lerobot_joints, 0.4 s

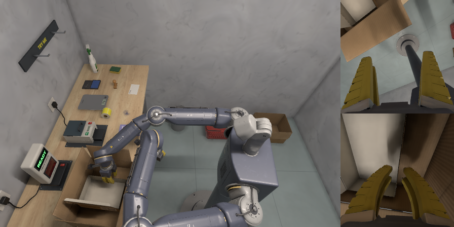R joints 95 -4 -117 50 -88 82 23, 715 80 71, -1 9 -100, 4 -100 -9, 27. L joints 110 26 -88 117 -106 111 -144, 449 56 294, 0 0 -100, -35 -94 0, 110. Camera 314 489 1254, 8 -63 -77, -99 -15 1
{"right_j1.pos": 94.9, "right_j2.pos": -4.4, "right_j3.pos": -116.8, "right_j4.pos": 49.9, "right_j5.pos": -87.6, "right_j6.pos": 81.9, "right_j7.pos": 22.8, "right_grip.pos": 24, "left_j1.pos": 109.6, "left_j2.pos": 25.7, "left_j3.pos": -88.2, "left_j4.pos": 117.0, "left_j5.pos": -105.5, "left_j6.pos": 110.8, "left_j7.pos": -144.5, "left_grip.pos": 100}

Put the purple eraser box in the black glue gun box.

{"right_j1.pos": 102.9, "right_j2.pos": -3.9, "right_j3.pos": -115.4, "right_j4.pos": 50.5, "right_j5.pos": -85.5, "right_j6.pos": 89.8, "right_j7.pos": 19.3, "right_grip.pos": 24, "left_j1.pos": 111.9, "left_j2.pos": 37.8, "left_j3.pos": -91.8, "left_j4.pos": 119.7, "left_j5.pos": -105.5, "left_j6.pos": 111.7, "left_j7.pos": -154.7, "left_grip.pos": 100}
